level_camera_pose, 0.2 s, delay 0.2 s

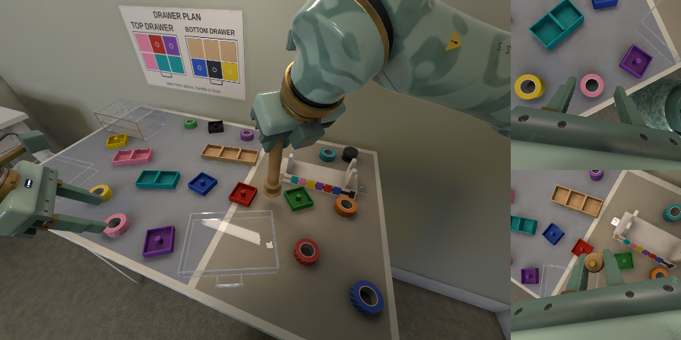R 38 211 282, -18 87 46, 93 0 37, 24. L -304 317 206, 42 86 28, 53 1 -85, 61. Base. Head 8 45. Camera 389, 0 70 71, 100 0 0
R509553321482587546593500537024 L424579301542586528553501415061 B500500500 E500500

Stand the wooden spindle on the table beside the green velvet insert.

R510556321482587546593500537020
